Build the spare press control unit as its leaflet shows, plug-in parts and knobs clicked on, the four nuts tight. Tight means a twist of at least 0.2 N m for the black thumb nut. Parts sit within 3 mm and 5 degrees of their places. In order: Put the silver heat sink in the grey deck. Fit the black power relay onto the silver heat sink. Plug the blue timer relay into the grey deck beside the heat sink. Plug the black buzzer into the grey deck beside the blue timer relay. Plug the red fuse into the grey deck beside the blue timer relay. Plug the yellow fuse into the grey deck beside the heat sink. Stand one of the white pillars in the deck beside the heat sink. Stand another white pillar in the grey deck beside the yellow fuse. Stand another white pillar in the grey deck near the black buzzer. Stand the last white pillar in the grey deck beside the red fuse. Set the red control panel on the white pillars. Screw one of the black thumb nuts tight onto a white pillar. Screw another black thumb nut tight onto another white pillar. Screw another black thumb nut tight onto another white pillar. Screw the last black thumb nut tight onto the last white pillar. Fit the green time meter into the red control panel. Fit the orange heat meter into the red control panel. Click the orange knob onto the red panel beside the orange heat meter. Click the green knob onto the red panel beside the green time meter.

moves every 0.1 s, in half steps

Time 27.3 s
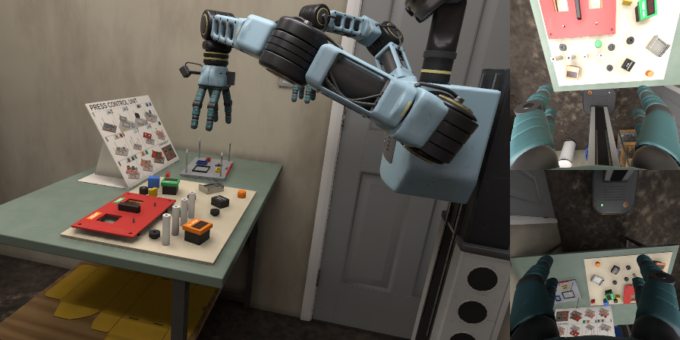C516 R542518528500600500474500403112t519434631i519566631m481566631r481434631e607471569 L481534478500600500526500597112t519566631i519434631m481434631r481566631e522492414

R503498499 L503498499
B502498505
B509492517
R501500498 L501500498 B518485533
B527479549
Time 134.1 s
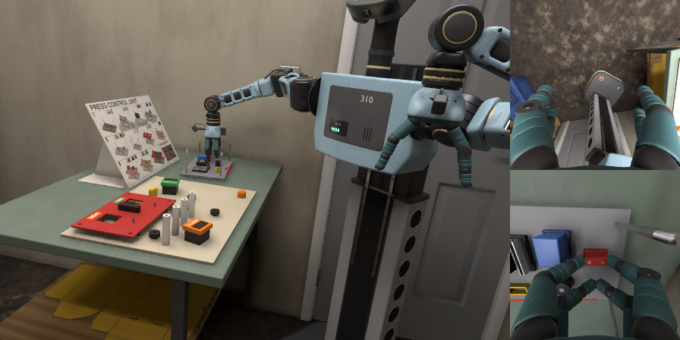C516 R466596631504600503503497600026t519481631i519523631m481508627r481494627e533513611 L581534402500600500409500541112t519566631i519434631m481434631r481566631e649510390

Rt500496500i500504500m500504500r500496500
Rt500493500i500507500m500511502r500487502
Rt500492500i500505500m500513503r500484503
Rt500491500i500501500m500513503r500485503
Rt500491501m500509502r500490502
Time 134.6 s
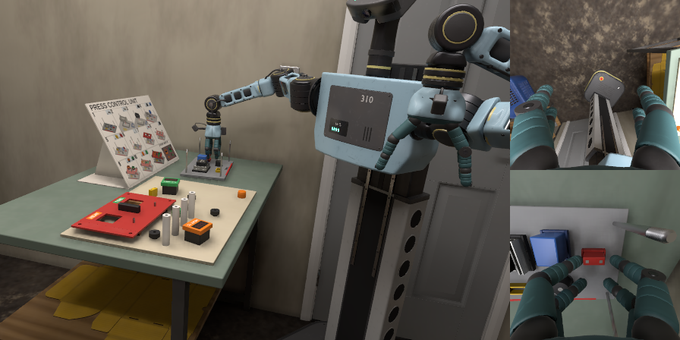C516 R466596632504600503503497600036t519476630i519528631m481521630r481478630e533513611 L581534402500600500409500541112t519566631i519434631m481434631r481566631e649510390

Rt500491501m500506502
Rt500491501r500497501
Rm500502501r500498501
Rt500491501
Rm500501500
hold
Rt499491502
hold
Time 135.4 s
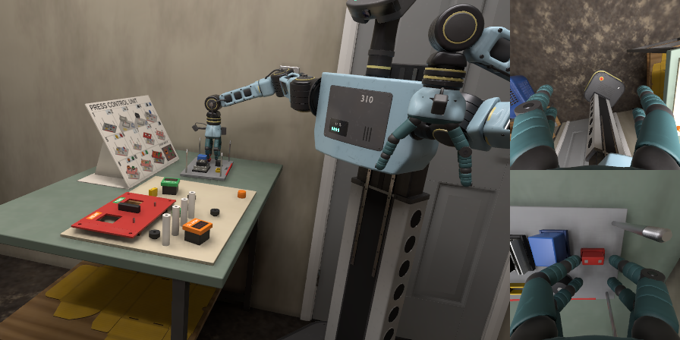C516 R466596632503600503504497600038t519473631i519527631m481526631r481474631e533513611 L581534402500600500409500541112t519566631i519434631m481434631r481566631e650510390

R501496492t500496501i500499500m500499500r500501500
R501476492t500503499i500493499m500493499r500507499
R501450492t500501500i500499500m500499500r500501500
R501414496r500499500
R501392496500502500500e523478501
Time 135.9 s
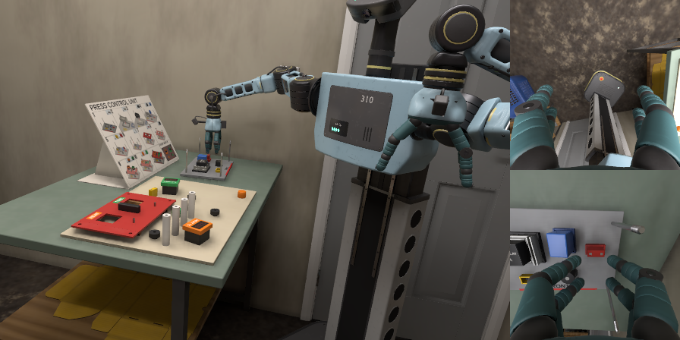C516 R466587631503600503503496600035t518474631i519525631m481524631r481476631e535511611 L581534402500600500409500541112t519566631i519434631m481434631r481566631e650510390

R496388482500516500500
R488400460500534500500t500501500
R478428432501556498500
R473454411499572497500
R469476397499582497500
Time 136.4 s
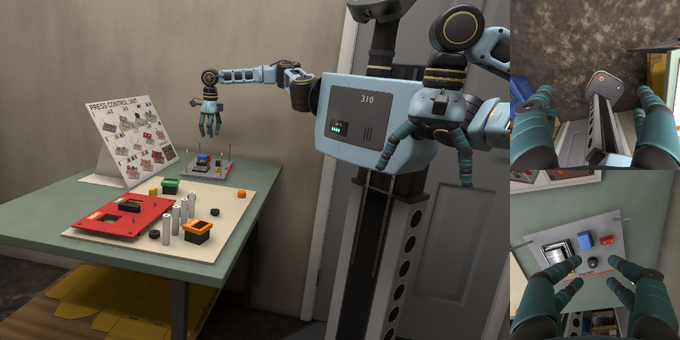C516 R462570620504600502535496593035t518475631i519525631m481525631r481475631e536506611 L581534402500600500409500541112t519566631i519434631m481434631r481566631e649510390

R468486394501586498500e468498494
R466490394501588498500e460506493
R466492394500588500500
R468492394500588500500
R468494393502588501500
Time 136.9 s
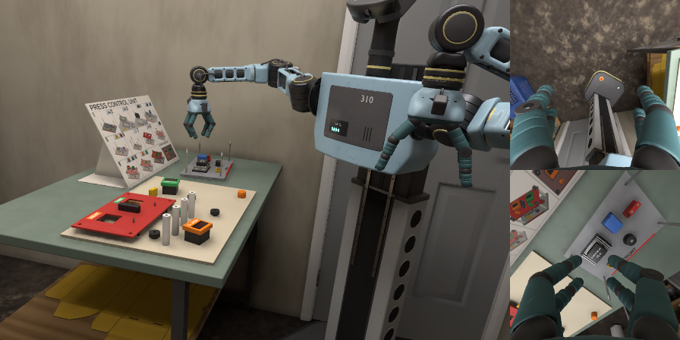C516 R455568597506600500584495554035t518475631i519525631m481525631r481475631e528506609 L581534402500600500409500541112t519566631i519434631m481434631r481566631e649510390

R468494393502588501500
R468496393502588501500
R468498394500586500500
R469500395500586500500
R469502397502588501500
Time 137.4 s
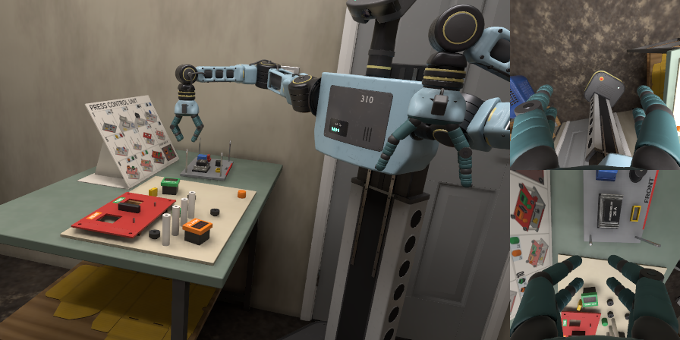C516 R447568574505600498600494493035t518475631i519525631m481525631r481475631e516508605 L581534402500600500409500541112t519566631i519434631m481434631r481566631e649510390

R469502397501588503500
R468504394501588503500
R468508394501588503500
R468512394502588501500
R468516394502588501500
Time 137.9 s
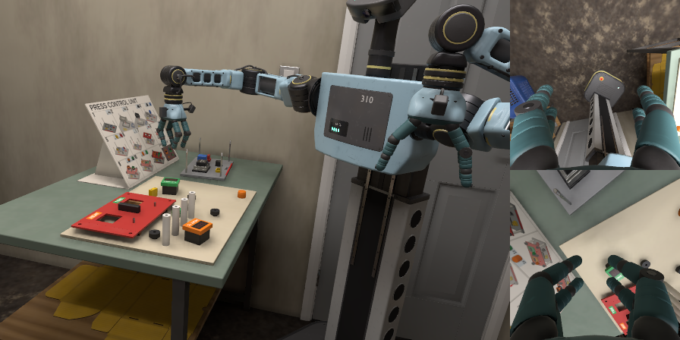C516 R441569554503600498579496439035t518475631i519525631m481525631r481475631e503514597 L581534402500600500409500541112t519566631i519434631m481434631r481566631e650510390

R468520394501586503500
R469526395503586503500
R469532395503586503500e441536430
R469540395503586503500
R470554399503584503500
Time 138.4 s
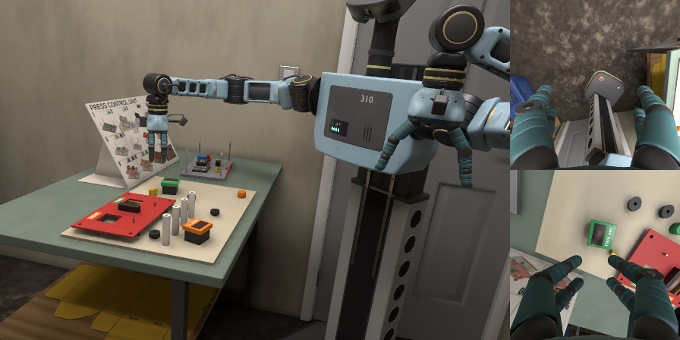C516 R433576529501600499521499402035t518475631i519525631m481525631r481475631e490523583 L581534402500600500409500541112t519566631i519434631m481434631r481566631e650510390

R473568409503576503500
R482572435501554503500
R489564463499530502500
R497544489499512502500
hold
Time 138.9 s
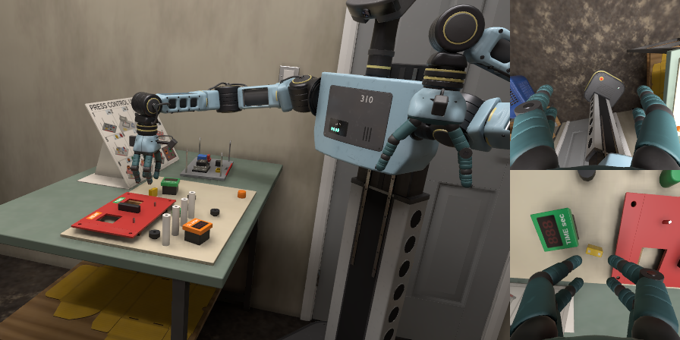C516 R429589518501600500490500400035t518475631i519525631m481525631r481475631e484530572 L581534402500600500409500541112t519566631i519434631m481434631r481566631e650510390

hold
R501500503499500502500
hold
R502498501
R502508501
R502524501500502500500
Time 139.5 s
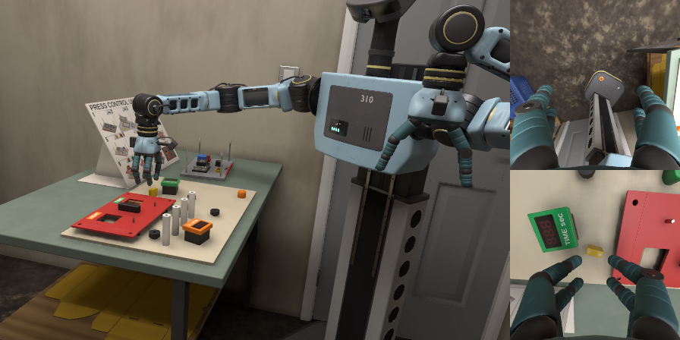C516 R429590518500600500490500400035t518475631i519525631m481525631r481475631e484530572 L581534402500600500409500541112t519566631i519434631m481434631r481566631e650510390

R501540503500504500500
R501548503
R501538503499502502500
R502524501
hold
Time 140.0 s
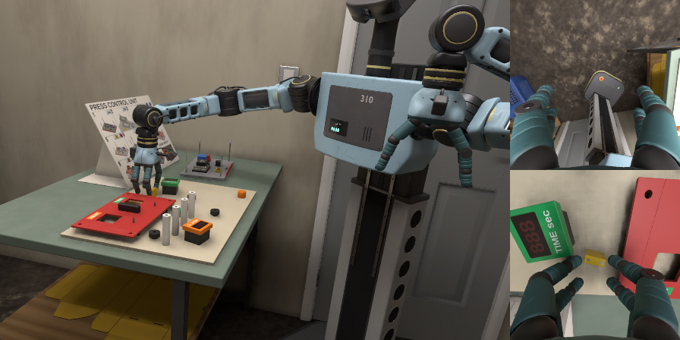C516 R429598519500600500488500401035t518475631i519525631m481525631r481475631e484532571 L581534402500600500409500541112t519566631i519434631m481434631r481566631e650510390

hold
hold
Rt500506500i500495500m500495500r500505500
hold
Rt500506500i500495500m500495500
Rt500501500i500501500m500495500r500505500
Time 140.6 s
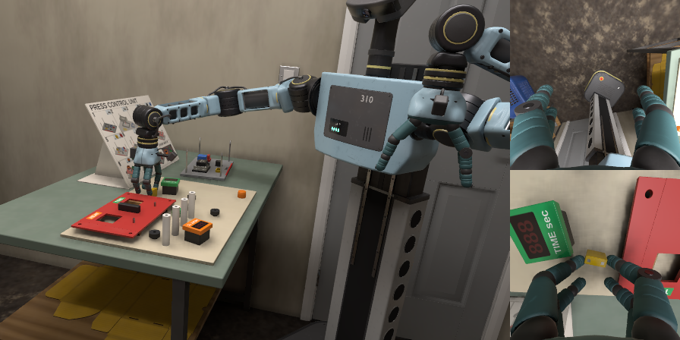C516 R429598519500600500488500401028t518479632i519523631m481521631r481479631e484532571 L581534402500600500409500541112t519566631i519434631m481434631r481566631e650510390

Rt500507498i500491498m500492498r500508498
Rt500516494i500476491m500479491r500521492
R502496501t500523490i500465483m500471484r500529485
R502484501t500518492i500470486m500480490r500519490
R502470501t500514494i500476490m500493497r500507497
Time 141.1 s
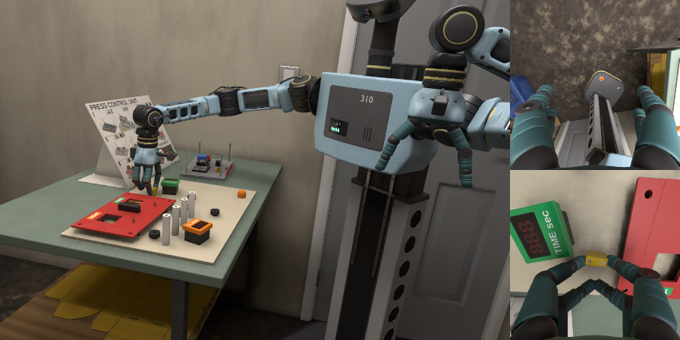C516 R429597519500600500488500401023t518482631i519521631m481505626r481494626e484532571 L581534402500600500409500541112t519566631i519434631m481434631r481566631e650510390

R502452501t500511496i500480492m500497499r500503499
R502442501t500510496i500482493m500499499r500501499
R502438501t500510497i500483494m500499500r500501500
R502444501t500509497i500484494r500500499
R502462501m500499500
